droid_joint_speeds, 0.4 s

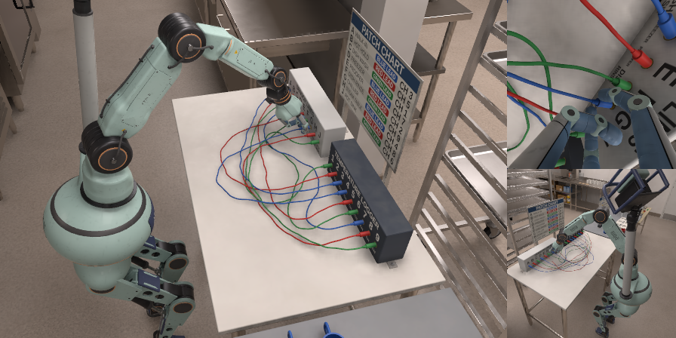R joints -15 27 95 -20 25 30, 591 134 53, 43 1 -90, 90 1 43, 29, tips 0 28 102, 17 10 146, -17 9 146. Torso joints 222. Base. Camera 131 -1050 1037, 18 71 -68, 97 -24 0

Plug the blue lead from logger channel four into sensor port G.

[0.00, 0.00, 0.00, -0.03, 0.00, 0.05, 0.87, 0.000, 0.000, 0.000, -0.019, -0.009, 0.003, 0.020, -0.010, 0.002, 0.000, 0.000, 0.000, 0.000]
